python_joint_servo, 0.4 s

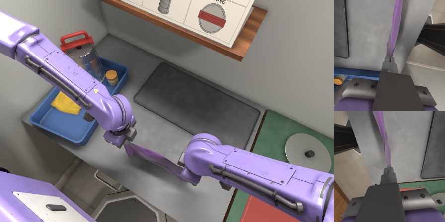R joints 121 25 42 125 -66 -56 2, 364 -103 157, -1 0 -100, 99 12 -1, 2. L joints 111 41 50 133 -75 -71 24, 334 133 156, -1 0 -100, -99 -12 1, 2. Torso joints 831. Base. Camera 219 -79 798, 40 22 -89, 55 -84 4
right.servo_j([2.114, 0.429, 0.731, 2.175, -1.155, -0.973, 0.032])
right.gripper.move(0.002)
left.servo_j([1.940, 0.721, 0.866, 2.318, -1.317, -1.242, 0.416])
left.gripper.move(0.002)
torso.move(0.831)
base.move(0.000, 0.000, 0.000)

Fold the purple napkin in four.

right.servo_j([1.990, 0.387, 0.739, 1.998, -1.058, -1.004, -0.105])
right.gripper.move(0.000)
left.servo_j([1.844, 0.689, 0.869, 2.152, -1.255, -1.200, 0.249])
left.gripper.move(0.000)
